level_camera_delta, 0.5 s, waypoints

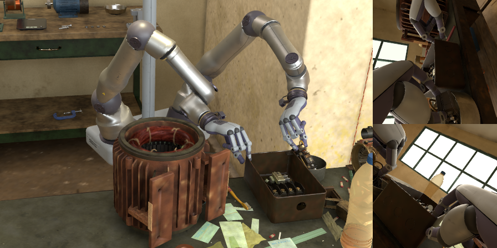R 210 813 1434, 41 77 -49, 48 -64 -60, 0, tips 17 44 137, 24 70 138, 6 33 84, -11 28 72. L 399 791 1499, 40 75 -53, 70 13 70, 6, tips 17 -30 136, 24 -72 138, 6 -32 78, -11 -28 70. Camera 885, 2 44 90, 100 -4 0

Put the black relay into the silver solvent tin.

R500500500500500500501t501505499i499493498m500500499r500500501 L500501500500500500502t500501500i500498500m500500500r500500500
